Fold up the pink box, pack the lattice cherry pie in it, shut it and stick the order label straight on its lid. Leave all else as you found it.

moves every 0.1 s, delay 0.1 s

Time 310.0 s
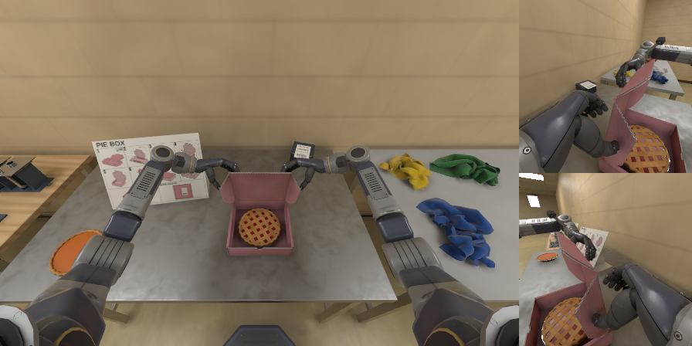C545 R524628368440574469433475570061t514508625i521584625m504584625r488585622l473587609e582610291 L472628368560574469433525430061t514492624i521416625m504416625r488415621l473413609e411609292 E500545

R484501489504500501500 L515500490504500500500
R487501486506500500500t501503500 L513501485505500500500
R492503482510500500500t502504500 L508503482510500500500t502496500
R497505480514500500500 L504505479515500500500
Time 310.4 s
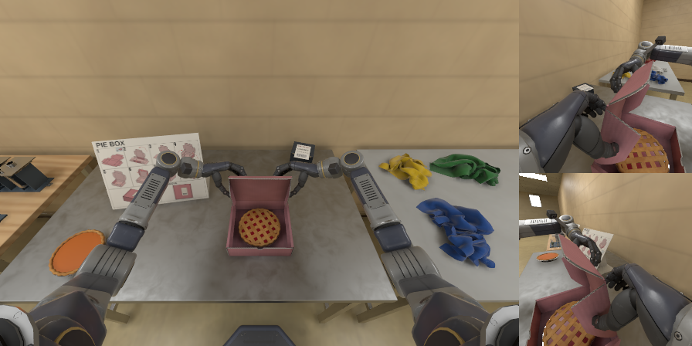C545 R518629363440576474433470568063t513506624i521584625m504584625r488585622l473587609e582614287 L478629363560576474433530432063t512494624i521416625m504416625r488415621l473413609e412613288 E500545

R499506478516500501500t504505500 L502506478516500499500t504495500e501521469
R499507478517500501500 L501507478516500499500t504495501e503520469
R499509479517500500500t504504500 L501509479517500500500t504495501
R499510481516500500500 L501510480517500500500
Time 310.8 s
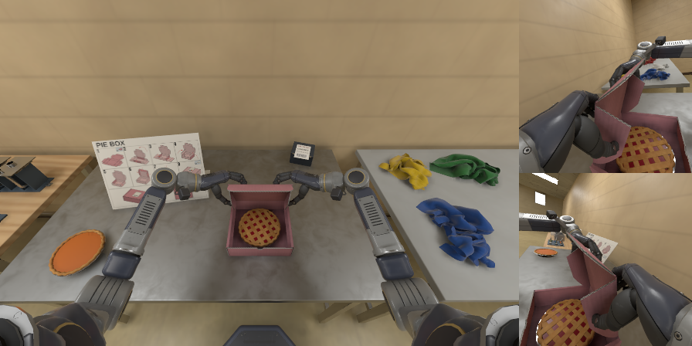C545 R518632355440580494433454558061t514509624i521585625m504584625r488585622l473587609e580624274 L478632356560580494433546441061t514491624i521415625m504416625r488415621l473413609e413622275 E500545

R500512481516500500500 L501512481517500499500t503496500
R500513482517500500500 L501513482516500500500t503497500
R500514483517500500500t502503500i500499500 L500514482516501500500
R501515483516500500500 L500515483517501500500i501501500
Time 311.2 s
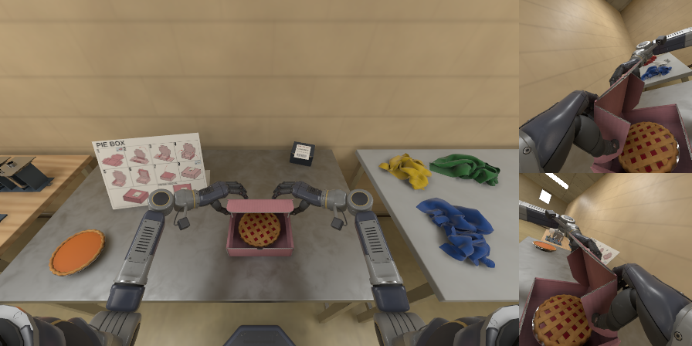C545 R518638348440578517433439543060t515509624i521585625m504584625r488585622l473587609e570633257 L478638348560578517433560457059t515490625i521415625m504416625r488415621l473413609e423632257 E500545

R502516484516499500500t502503500 L499516484517500500500t502498500
R502516486517499500500 L498517485517500500500t502499500
R502517487517500500500 L498518487516501500500
R502517488515500500500i501498500 L499517489515501500500
